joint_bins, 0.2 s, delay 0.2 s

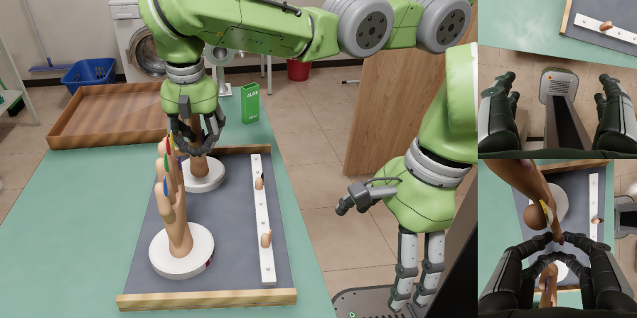R joints -17 22 62 24 48 -146 -99, 586 -80 1017, -2 -17 -98, -99 15 0, 11, tips 19 -13 145, 18 14 146, -18 4 146, -18 -6 145. L joints -1 -55 73 105 123 151 -140, 339 167 987, 14 -10 -99, 14 -98 12, 126, tips 18 74 147, 18 -74 147, -18 -74 147, -18 74 147. Torso joints 762. Base. Camera 543 454 1366, -5 -81 -59, -100 8 -3

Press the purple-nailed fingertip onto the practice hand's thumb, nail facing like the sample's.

128 127 128 129 129 128 125 0 128 128 128 128 128 128 128 128 128 128 128 128 128 128 128 128 128 128 128 255 128 128 128 128 128 128 128 128 128 128 128 128 128 128 128 128
